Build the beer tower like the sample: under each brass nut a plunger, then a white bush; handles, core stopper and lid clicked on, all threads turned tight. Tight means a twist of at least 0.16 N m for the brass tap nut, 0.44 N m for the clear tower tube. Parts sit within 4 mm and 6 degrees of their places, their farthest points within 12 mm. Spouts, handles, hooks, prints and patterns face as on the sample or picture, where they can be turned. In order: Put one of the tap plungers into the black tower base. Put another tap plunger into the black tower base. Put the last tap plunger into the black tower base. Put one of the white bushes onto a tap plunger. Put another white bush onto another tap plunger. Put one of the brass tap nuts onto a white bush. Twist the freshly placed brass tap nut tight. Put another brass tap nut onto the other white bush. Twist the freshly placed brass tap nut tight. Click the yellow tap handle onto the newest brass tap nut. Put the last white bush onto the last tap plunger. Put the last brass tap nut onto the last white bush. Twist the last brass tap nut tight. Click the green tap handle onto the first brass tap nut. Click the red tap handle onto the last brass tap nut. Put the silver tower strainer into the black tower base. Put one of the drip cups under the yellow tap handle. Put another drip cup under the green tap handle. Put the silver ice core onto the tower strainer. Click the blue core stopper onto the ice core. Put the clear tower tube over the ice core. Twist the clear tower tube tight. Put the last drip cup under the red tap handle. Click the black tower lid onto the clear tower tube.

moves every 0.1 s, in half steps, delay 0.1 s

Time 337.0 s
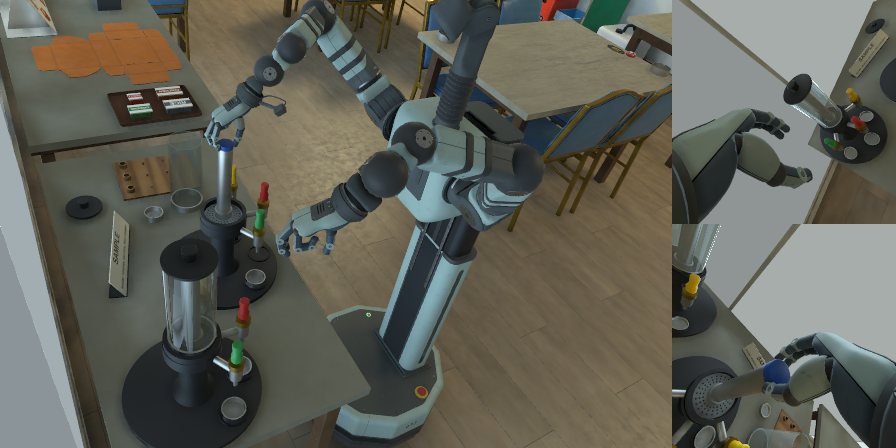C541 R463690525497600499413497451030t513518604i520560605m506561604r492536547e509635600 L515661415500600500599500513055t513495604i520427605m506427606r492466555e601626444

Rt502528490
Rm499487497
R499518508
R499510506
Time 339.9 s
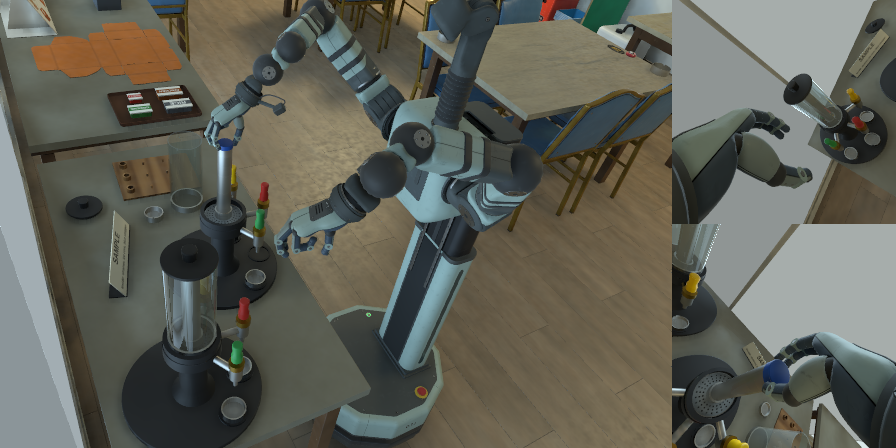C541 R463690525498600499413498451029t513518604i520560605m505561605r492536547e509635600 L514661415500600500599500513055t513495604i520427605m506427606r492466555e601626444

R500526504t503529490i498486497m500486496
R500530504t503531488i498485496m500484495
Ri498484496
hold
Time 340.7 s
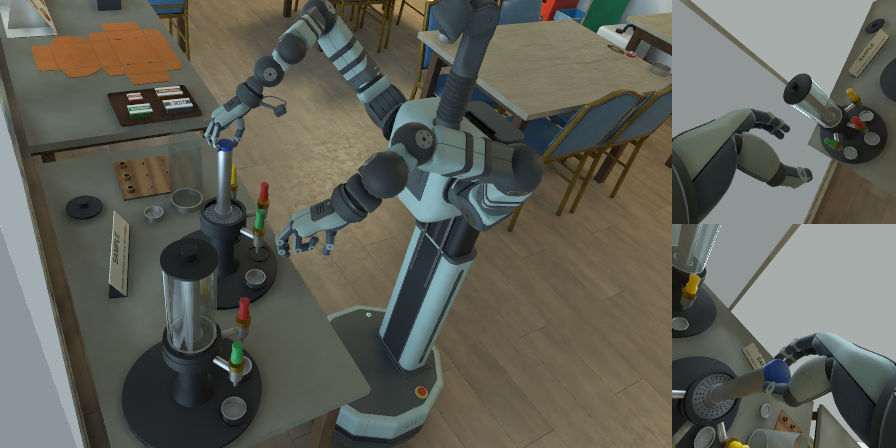C541 R463690525497600499413497451029t513519604i520560605m505562605r492536547e509635600 L514661415500600500599500513055t513495604i520427605m506427606r492466555e600626444

hold
hold
hold
hold
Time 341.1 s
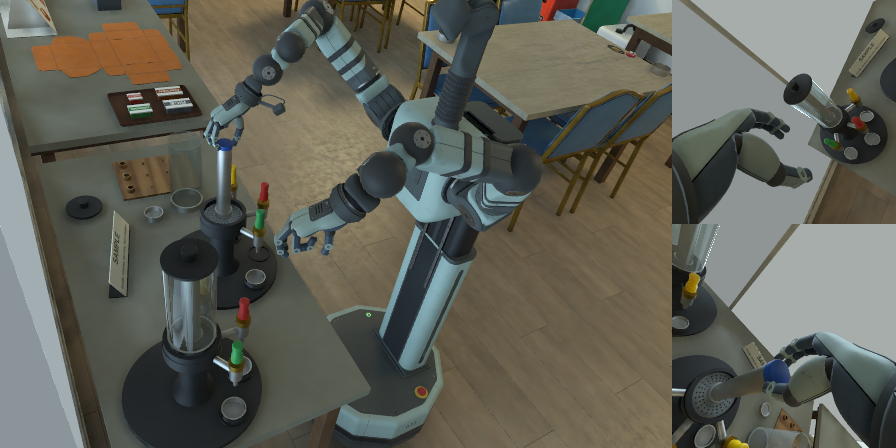C541 R463690525498600499413498451029t513519604i520560605m505562605r492536547e509635600 L514661415500600500599500513055t513495604i520427605m506427606r492466555e601626444

R502500502
R502496502
hold
R502496502t502524493i498488497m500488496
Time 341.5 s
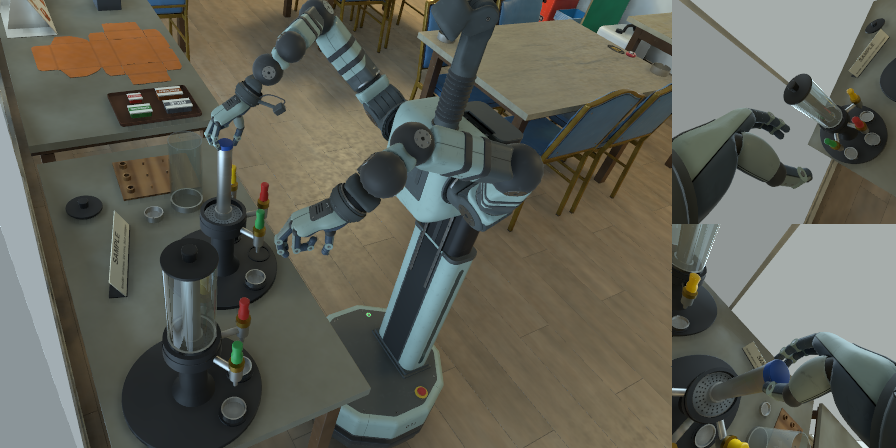C541 R463690525498600500413498452029t513519604i520560605m505562605r492536547e509635600 L514661415500600500599500513055t513495604i520427605m506427606r492466555e601626444

Rt502522493i498489497
hold
hold
R502496502
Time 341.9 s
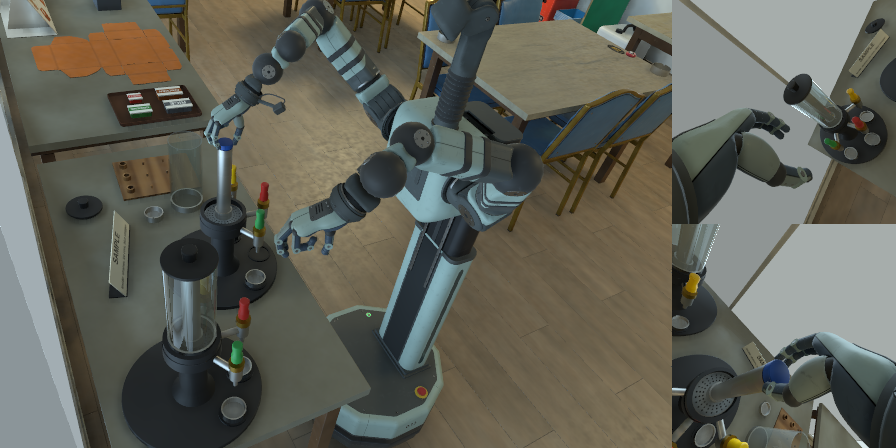C541 R463689525498600500413498452029t513519604i520560605m505562605r492536547e509635600 L514661415500600500599500513055t513495604i520427605m506427606r492466555e601626444

R502492502
R502490502
R502492502
hold
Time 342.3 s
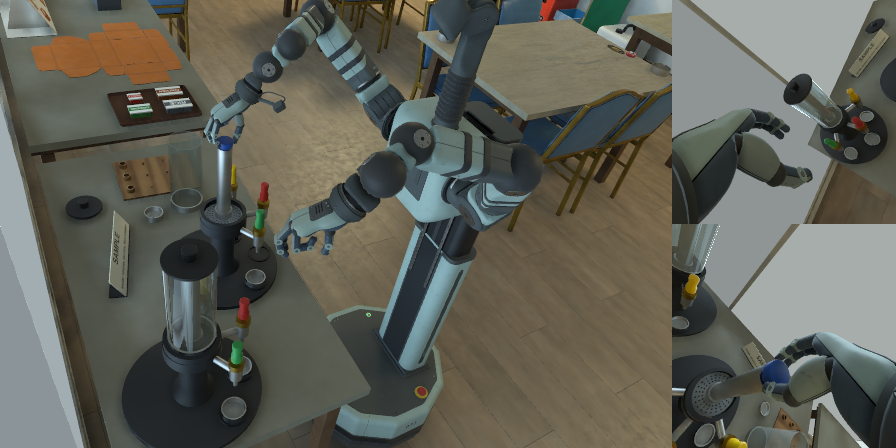C541 R463688526498600500413498452029t513519604i520560605m505562605r492536547e510634600 L514661415500600500599500513055t513495604i520427605m506427606r492466555e601626444

hold
R502498500
hold
Rt502524493
R504506502t502525492i499488497
R504512502m499487496
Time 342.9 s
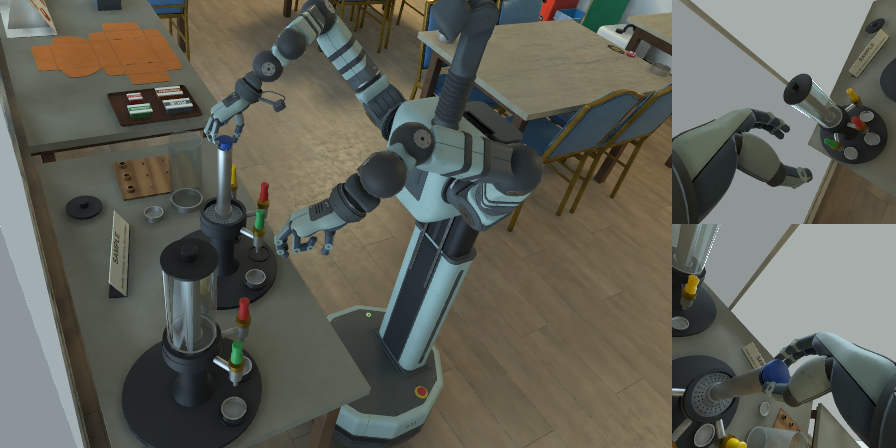C541 R463688525498600500413498452029t513519604i520560605m505562605r492536547e510634600 L514661415500600500599500513055t513495604i520427605m506427606r492466555e601626444

R502516502
R502516502
R502518502
R502522502t503529490i498486496m500486495
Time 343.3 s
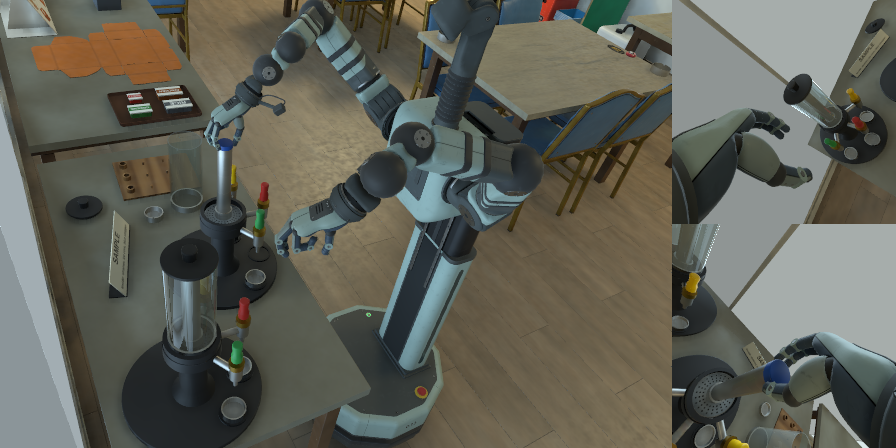C541 R463690525498600499413497452029t513519604i520560605m504562605r492536547e509635600 L514661415500600500599500513055t513495604i520427605m506427606r492466555e601626444

R502528504t503532488i498485495m500484494
R500532504t504535486i498483495m500483494
hold
hold
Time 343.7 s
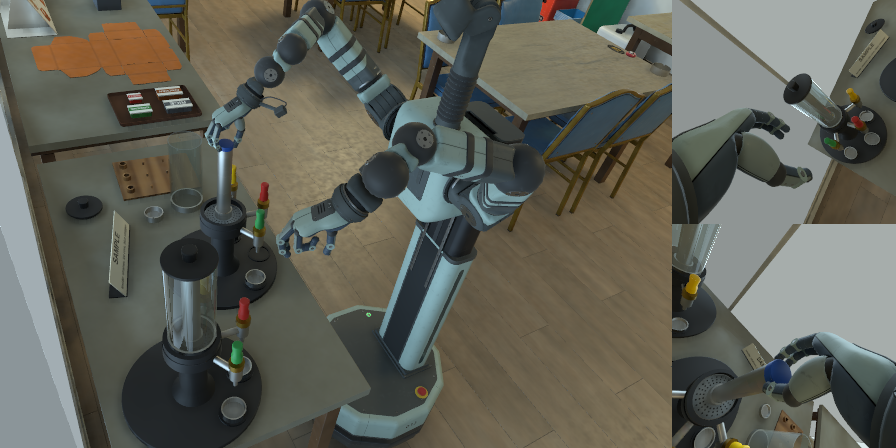C541 R463691525497600498413496452029t513519604i520559605m504561604r492536547e508636600 L515661415500600500599500513055t513495604i520427605m506427606r492466555e600626444

R499520506
R499510508
R499504506
R502500504
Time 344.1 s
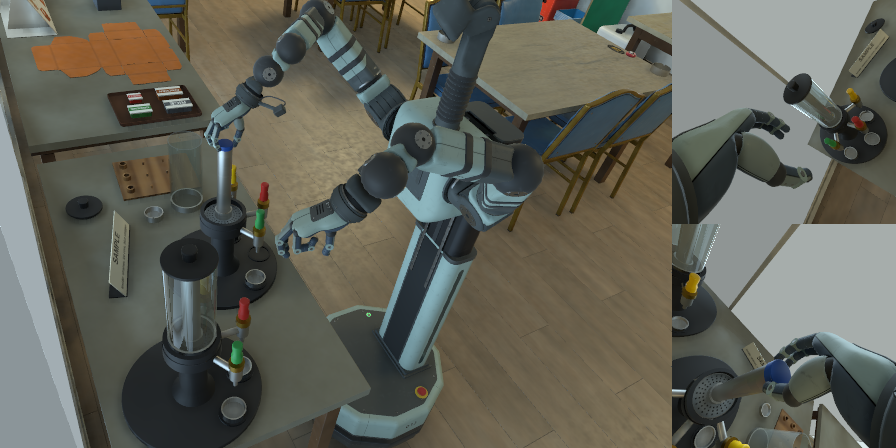C541 R463690525498600499413498452029t513519604i521559605m504561604r492536547e509635600 L514661415500600500599500513055t513495604i520427605m506427606r492466555e600626444

hold
hold
R502498502
R502496502
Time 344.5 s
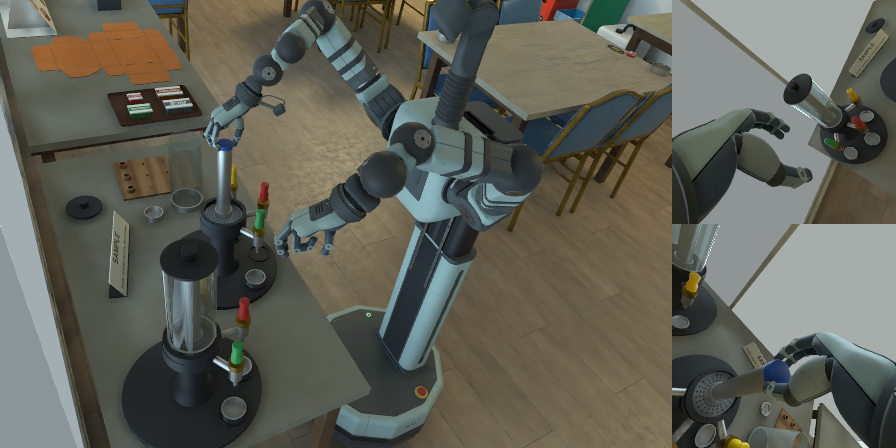C541 R463690525498600500413498452029t513519604i521559605m504562605r492536547e509635600 L514661415500600500599500513055t513495604i520427605m506427606r492466555e601626444

Rt503531488i497484496m500484495
Rt502524492i498488497m501487496
hold
hold
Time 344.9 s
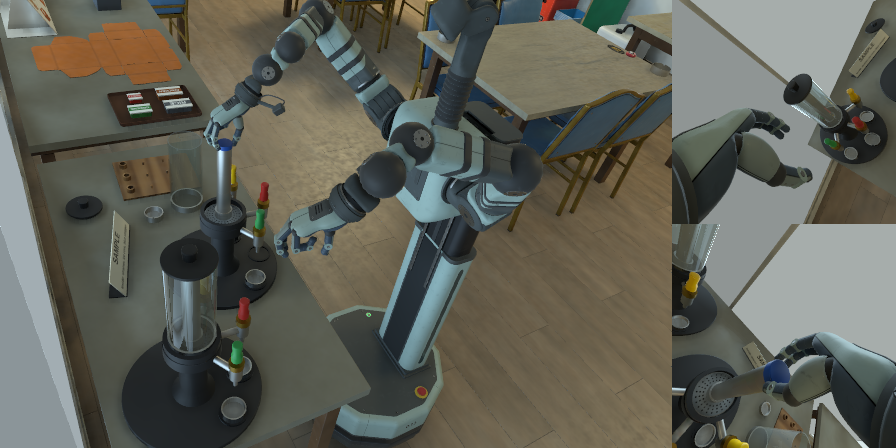C541 R463690525498600500413498452029t513519604i520560605m505562605r492536547e509635600 L514661415500600500599500513055t513495604i520427605m506427606r492466555e601626444

hold
R502496502
R502494502
Rt503527491i498487496m499486495
Rt503530489i498485496m499484495
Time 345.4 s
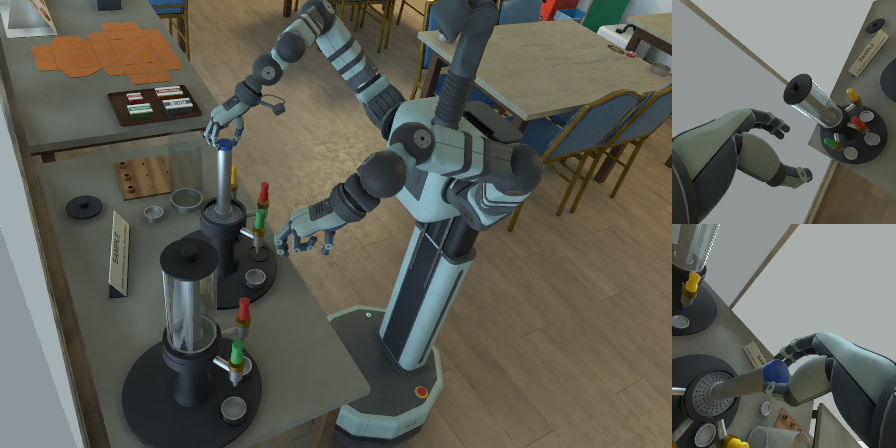C541 R463690526498600500413498452029t513519604i520560605m505562605r492536547e509635600 L514661415500600500599500513055t513495604i520427605m506427606r492466555e601626444

Rt504533487i498483495m499482494
Rt504534486m500482493
hold
hold
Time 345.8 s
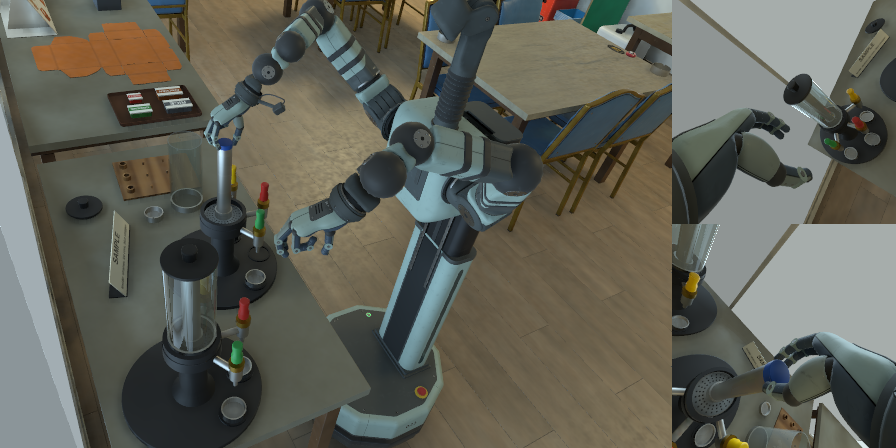C541 R463690526498600500413498452029t513519604i521559605m505561605r492536547e509635600 L514661415500600500599500513055t513495604i520427605m506427606r492466555e601626444

R504500500
R504502500
hold
Rt504532488i497485496m499484494
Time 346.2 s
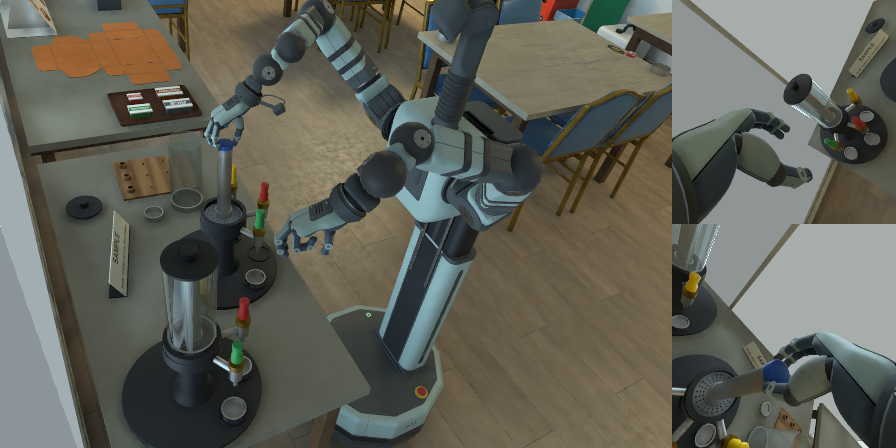C541 R463690525498600500413498452029t513519604i521559605m505561605r492536547e509635600 L514661415500600500599500513055t513495604i520427605m506427606r492466555e601626444

Rt503525492i497489497m499487496
hold
hold
Ri499488497
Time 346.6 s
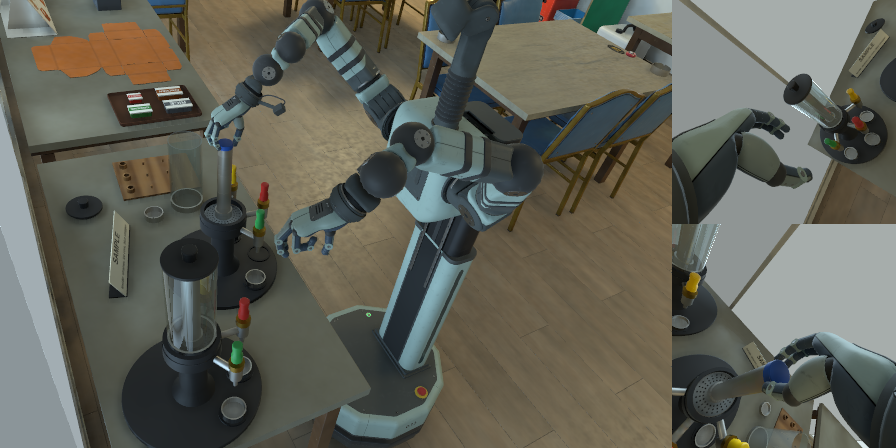C541 R463690525498600500413498452029t513519604i520560605m504561605r492536547e509635600 L514661415500600500599500513055t513495604i520427605m506427606r492466555e601626444

Rt502519495i499491498m501490497
Rt500507499i500497499m500497499
Rt499500500i499500500m500501500
Rt500499500i500501500
Ri500501500m500501500
Ri500501500m500501500
Rt500498500i500503500m500503500
Rt500493500i500507500m500507500r500499502
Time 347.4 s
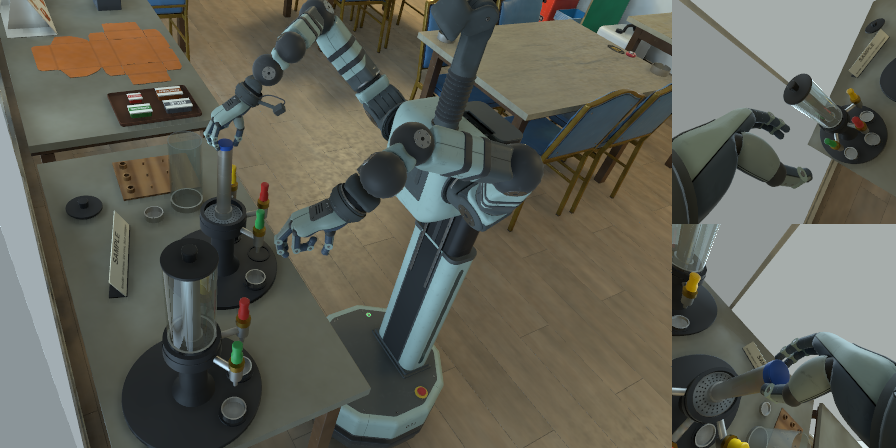C541 R463690525498600500413498452035t513516605i520562605m504564605r492536547e509635600 L514661415500600500599500513055t513495604i520427605m506427606r492466555e601626444

Rt500490500i500509500m501509500r500499504
Rt500493500i500506500m501506500r500500505
Rt499498500i500502500m501502500r500499505
Rm500498500r500499504
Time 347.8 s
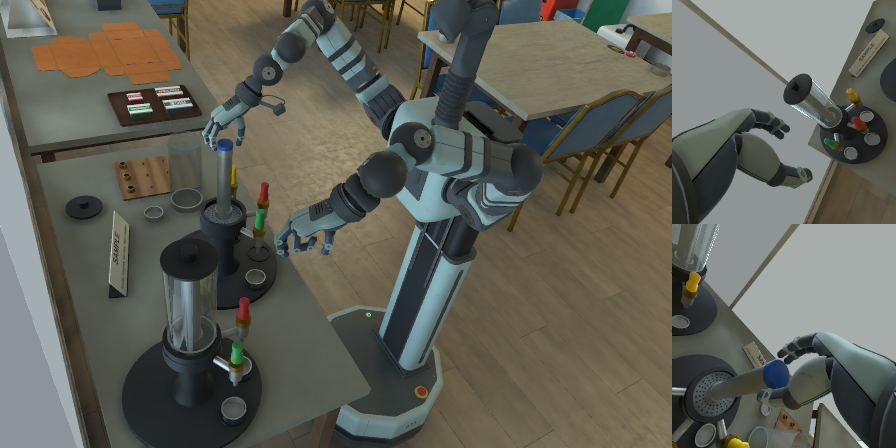C541 R463690525498600500413498452050t513508605i520570605m505572605r492535552e509635600 L514661415500600500599500513055t513495604i520427605m506427606r492466555e601626444

Rm500498500r500499504
hold
R502496502
R502482502
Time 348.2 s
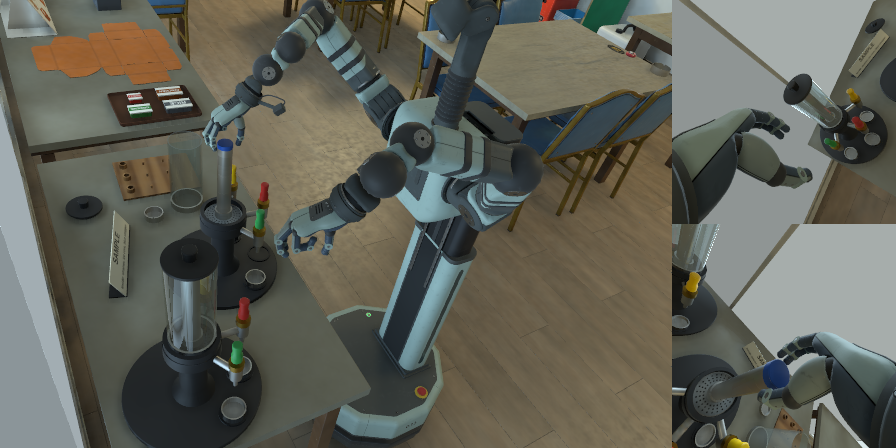C541 R463690525498600500413498452048t512509605i520570605m505570605r492534555e509635600 L514661415500600500599500513055t513495604i520427605m506427606r492466555e601626444

R502470504t500498500i500502500m500502500
R495484516t500494500i500506500m500505500
R485510531t500491500i500509500m500509500
R471534554t500489500i500511500m500511500
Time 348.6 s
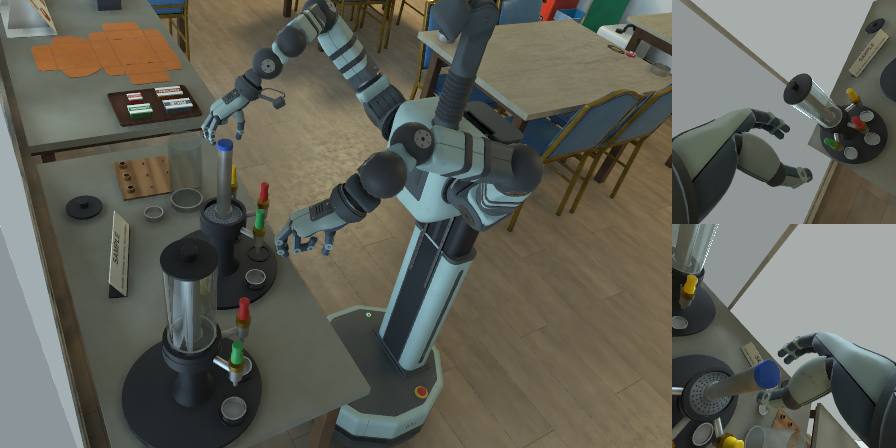C541 R462688528498600500413498452058t512504605i520575606m505574606r492534555e510635602 L514661415500600500599500513055t513495604i520427605m506427606r492466555e601626444

R462548573t500489500i500511500m500512500
R455554583t500489498i500509499m500511499e487554561
R453556586i500507499m500508500
R453556584
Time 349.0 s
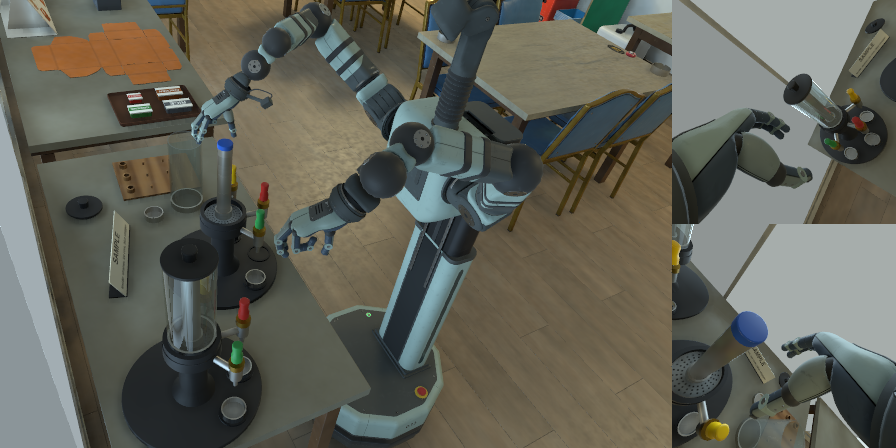C541 R452699544499600500413499451081t512492604i520586605m505588605r492534555e508645615 L514661415500600500599500513055t513495604i520427605m506427606r492466555e601626444

R455554585m500502500
R453552582500500500500
R453552582
R451554584
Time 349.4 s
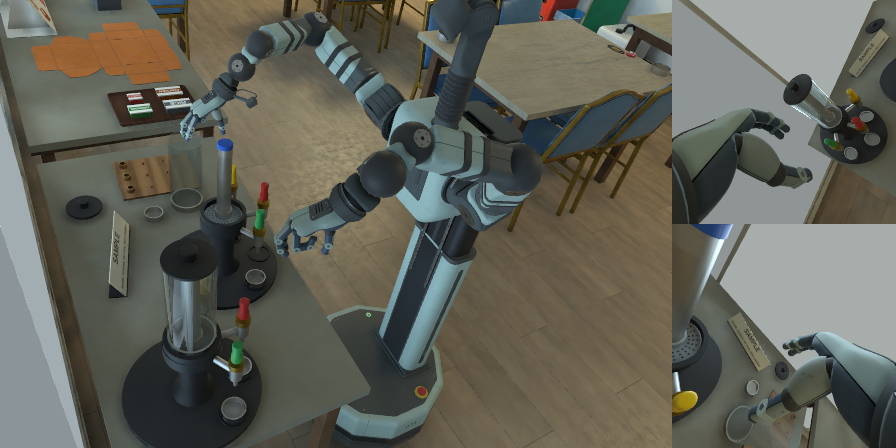C541 R442711562499600499413499451081t512490603i520589604m505590605r492534555e509655625 L514661415500600500599500513055t513495604i520427605m506427606r492466555e601626444

R451552584
R451550584
R451548582502500500500
R456544575
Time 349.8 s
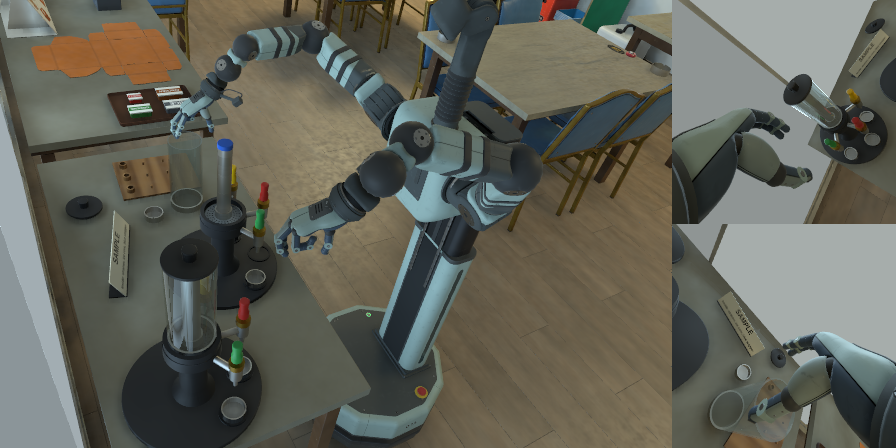C541 R432722580500600500413500451081t512490603i520589604m505590605r492534555e510662629 L514661415500600500599500513055t513495604i520427605m506427606r492466555e601626444

R461540563500500500500
R477534540
R490526519
R499512506
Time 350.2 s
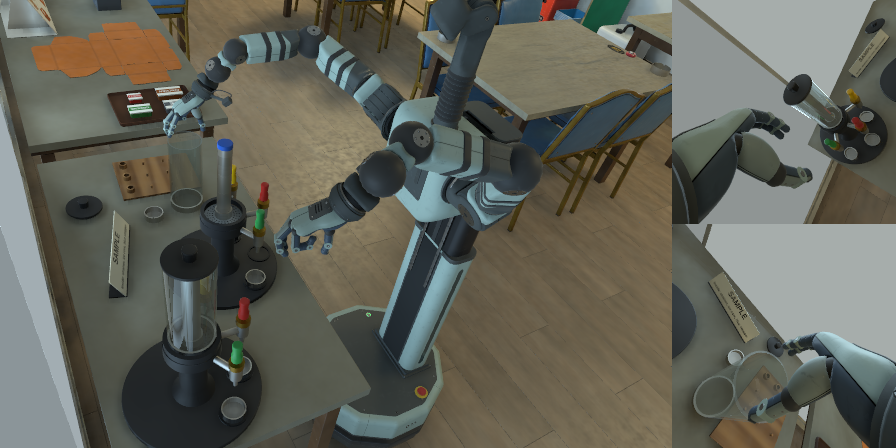C541 R426730589500600500413500451081t512490603i520589604m505590605r492534555e508666629 L514661415500600500599500513055t513495604i520427605m506427606r492466555e601626444

hold
R504498498
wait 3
R504498496
hold
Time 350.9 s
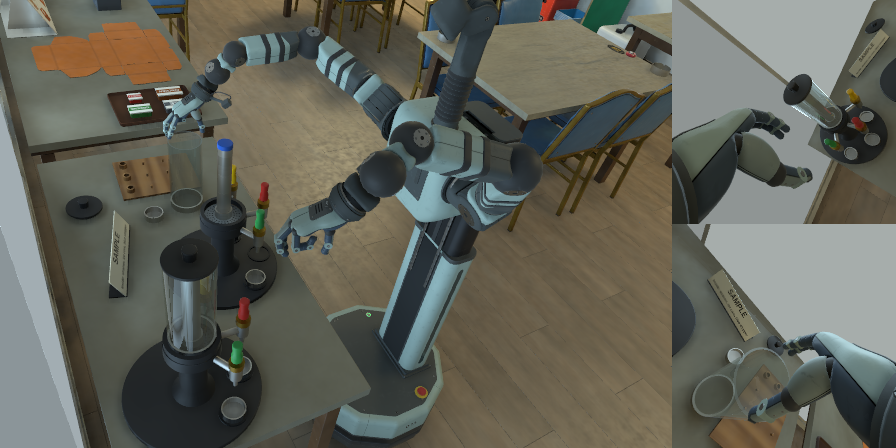C541 R426730589500600500413500451081t512490603i520589604m505590605r492534555e508666629 L514661415500600500599500513055t513495604i520427605m506427606r492466555e601626444

R504496496
R504496498
hold
hold
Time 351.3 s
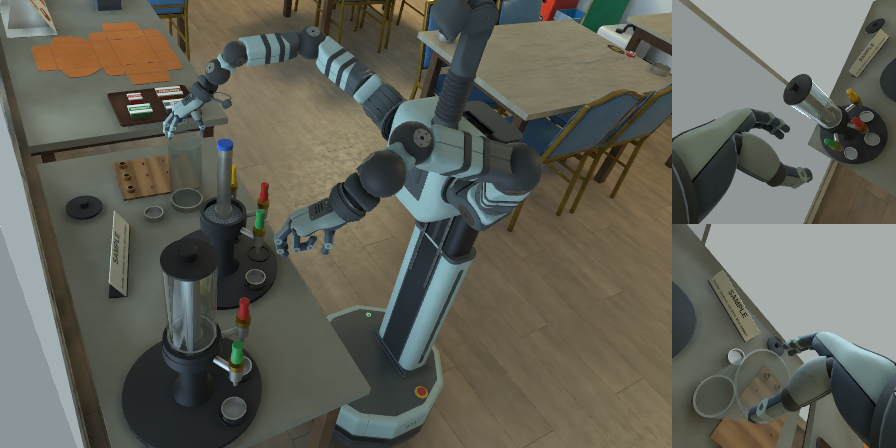C541 R426730589500600500413500451081t512490603i520590604m505590605r492534555e508666629 L514661415500600500599500513055t513495604i520427605m506427606r492466555e601626444

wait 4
Rt501499500i500501500
Rt501494498i499507497m500504498r500499505
Rt500487494i498514492m499511494r499506524
Rt498483489i498517488m499517489r497540541
Rt499485489i498516488m498516489r499565532
Rt500491492i499511490m499511491r499566511
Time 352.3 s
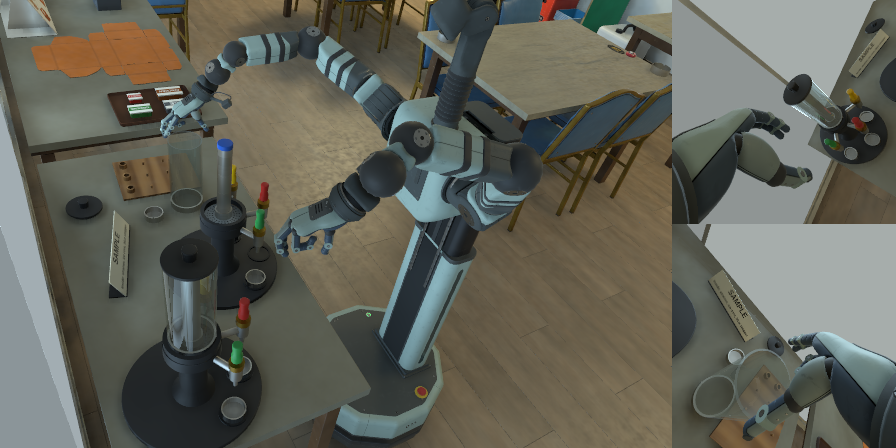C541 R426730589500600500413500451081t512473594i518605595m504605596r492564596e508666629 L514661415500600500599500513055t513495604i520427605m506427606r492466555e601626444

Rt501496495i500505495m499506495
Rr499517493
Rm500501499r500510495
R504506502t500503502i500495504m500496503r500502501
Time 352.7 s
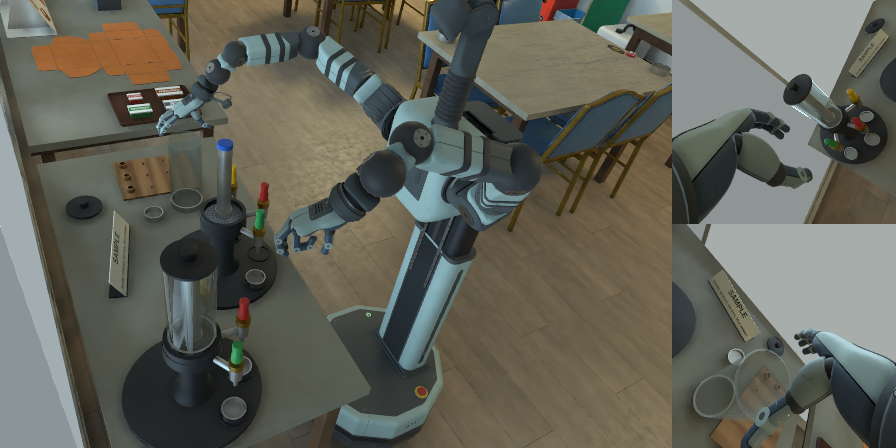C541 R426730589500600500413500451081t513469589i518610590m503611591r490606590e508666629 L514661415500600500599500513055t513495604i520427605m506427606r492466555e601626444

R504518504t500503503i500497502m500499501
R504532504t500508506i500494504m500496502e492518497
R502536502t500501502i500498502m500498502
R502536502t500502502i500497502m500498501
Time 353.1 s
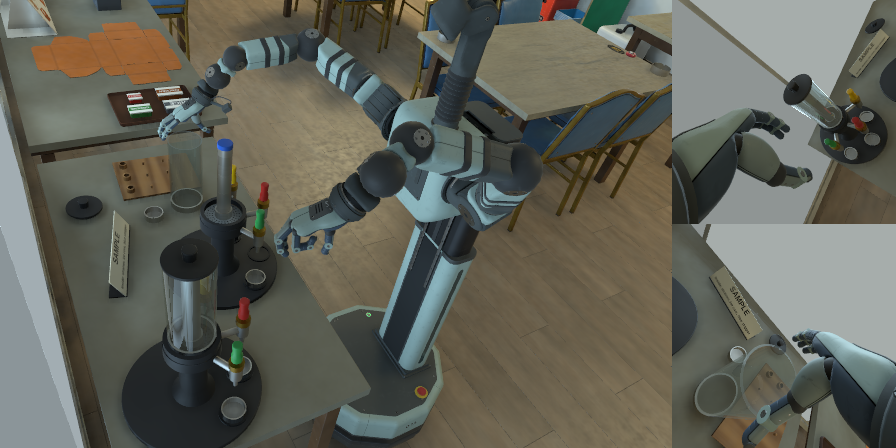C541 R426736590500600500413500451081t513475594i518605594m503607593r490606592e508669630 L514661415500600500599500513055t513495604i520427605m506427606r492466555e601626444

R502534500500500500500t500509506i500493504m500496502
R504526500t500499500i500500499m500499501
R504512498t500503501i500497501m500498501
Rt500495496i500504498m500501500
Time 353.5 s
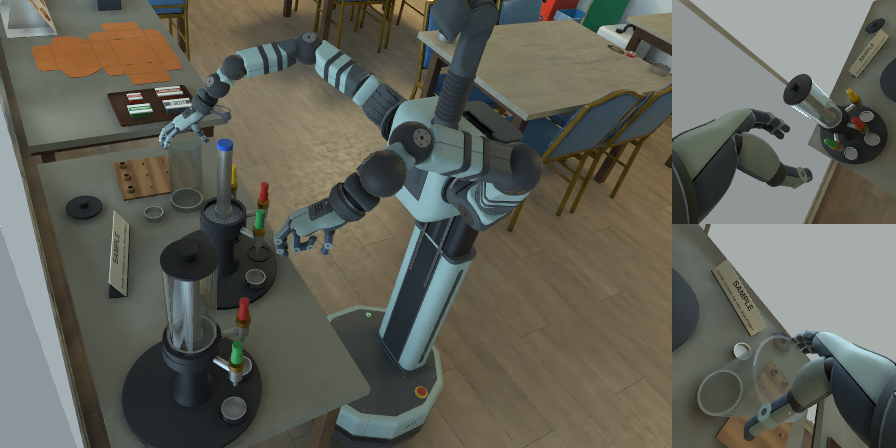C541 R426742590500600500413500451081t512476595i518603595m503605595r490606592e507670629 L514661415500600500599500513055t513495604i520427605m506427606r492466555e601626444

Rt500496497
Ri500500501m500498503r500495503
Ri500496503m500496503r500494504
Ri500495504m500495504r500494504
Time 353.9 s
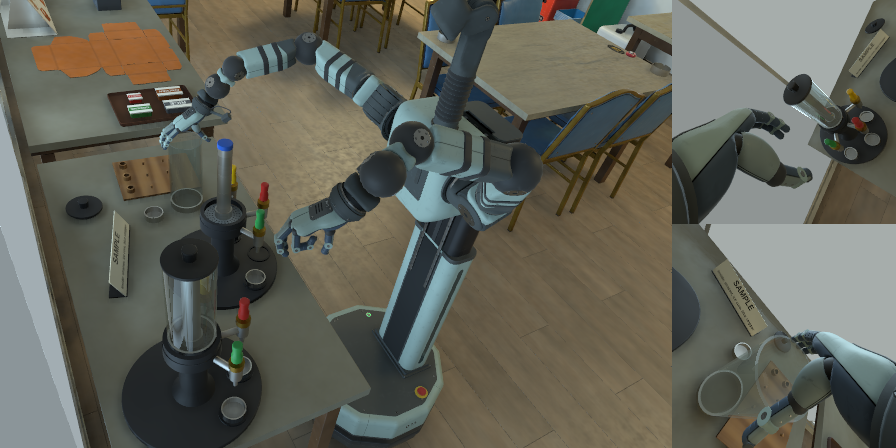C541 R426742590500600500413500451081t512472593i518603596m503604597r490603594e507670629 L514661415500600500599500513055t513495604i520427605m506427606r492466555e601626444

Ri500495504m500494504r500495504
Ri500495503m500495503r500495503
Ri500499501m500495504r500494503
Rm500495503r500494503
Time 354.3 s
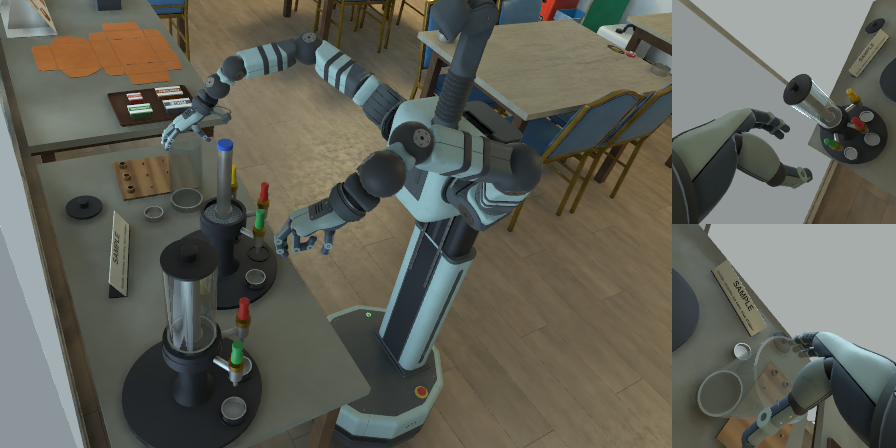C541 R426742590500600500413500451081t512472592i518599599m503597601r490596599e507670629 L514661415500600500599500513055t513495604i520427605m506427606r492466555e601626444

Rm500495503r500495503
Ri500499500r500496503
Rt500505503i500493503m500497500
Rt501514508i500487505m500494501r500496501
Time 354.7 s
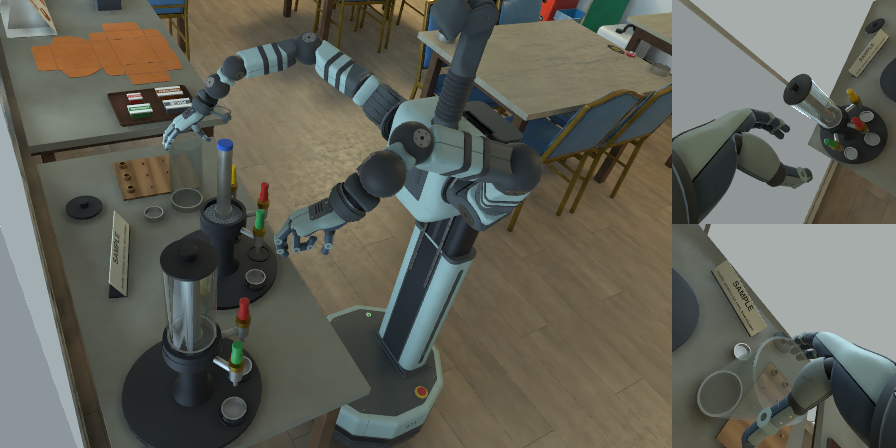C541 R426741590500600500413500451081t512473593i518598599m503594603r490592602e507670629 L514661415500600500599500513055t513495604i520427605m506427606r492466555e601626444

Rt501523511i499483506m500491501r500494501
Rt501524509i499483504m500491501
Rt500523507i499481505m500487502r500494501
Rt499524506i499481505m500487503r500494501
